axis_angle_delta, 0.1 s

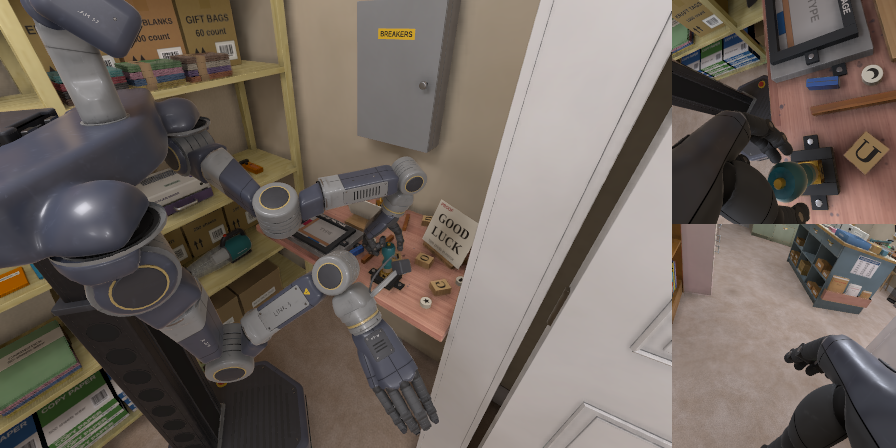R 462 -320 133, 33 -9 -94, 14 -98 14, 96, tips 15 -12 123, 21 106 124, 4 106 125, -13 107 122, -28 104 102. L 551 57 118, 31 -16 -94, 83 -43 35, 50, tips 15 -14 124, 24 -79 125, 6 -79 125, -10 -40 66, -21 -39 60. Base. Camera 304 -566 672, 14 80 -58, 98 -19 -4

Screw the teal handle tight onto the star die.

right position: 0.0 0.0 0.0; rotation: -1.00 -0.07 -0.01 0.1
left position: 0.0 0.0 0.0; rotation: 0.01 0.01 1.00 9.5; gripper: 5.0; thumb: 0.0 0.0 0.0; index: 0.0 0.0 0.0; middle: 0.0 -0.1 0.0; ring: 0.0 0.0 0.0; little: 0.0 0.0 0.0
base: 0.0 0.0 0.0
